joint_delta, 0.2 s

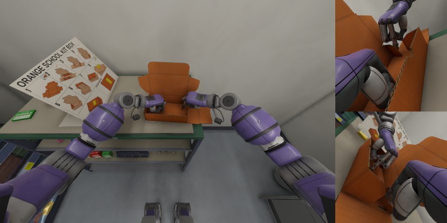R joints 40 37 -31 96 82 -43 -62, 519 -96 929, 41 29 -86, 27 87 42, 0, tips 21 44 80, 17 47 124, 6 43 75, -10 40 66. L joints 43 25 -33 92 65 -53 -36, 507 30 902, 16 -28 -95, -47 82 -32, 0, tips 22 -44 81, 17 -48 125, 6 -44 75, -10 -40 66. Torso joints 498. Base. Head 0 52. Camera 121 0 1384, 62 0 -79, 0 -100 0

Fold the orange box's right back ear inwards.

R538466468473452494506500t500500500i499500500m500500500r501500500 L501496496487496503495500t500500500i498491503m500500500r500500500 B500500500 E501499
